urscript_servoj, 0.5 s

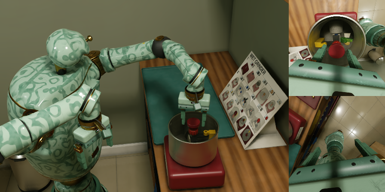R joints 161 55 -122 132 163 -105 116, 312 -229 327, 1 0 -100, -29 -96 0, 110. L joints 114 19 -97 75 143 -114 10, 548 99 254, -1 0 -100, -99 -12 1, 64. Torso joints 321. Base. Camera 767 -914 1091, -31 76 -57, 94 34 -6
servoj([2.8149, 0.9600, -2.1224, 2.3033, 2.8379, -1.8298, 2.0223]) # right
rq_move(0) # right
servoj([1.9830, 0.3362, -1.6844, 1.3062, 2.4893, -1.9921, 0.1681]) # left
rq_move(106) # left
set_torso([0.321])
set_base([0.000, 0.000, 0.0000])

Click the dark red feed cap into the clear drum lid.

servoj([2.8149, 0.9592, -2.1220, 2.3037, 2.8380, -1.8290, 2.0228]) # right
servoj([2.1510, 0.3397, -1.6928, 1.2878, 2.7101, -2.1372, 0.2390]) # left
rq_move(18) # left
set_base([0.000, 0.000, 0.0003])
